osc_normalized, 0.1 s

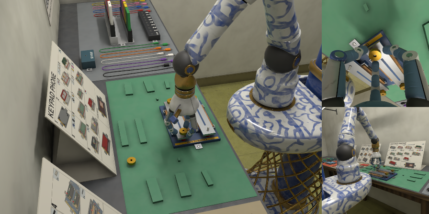R 412 70 55, -1 -1 -100, 40 -92 0, 35, tips 0 -26 147, 22 13 147, -22 13 146. Base. Camera 662 822 768, -18 -77 -62, -97 23 -1

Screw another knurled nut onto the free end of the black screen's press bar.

[0.000, 0.000, 0.000, 0.014, -0.005, 0.350, 0.51, 0.000, 0.000, 0.000, 0.000, 0.000, 0.000, 0.000, 0.000, 0.000, 0.000, 0.000, 0.000]
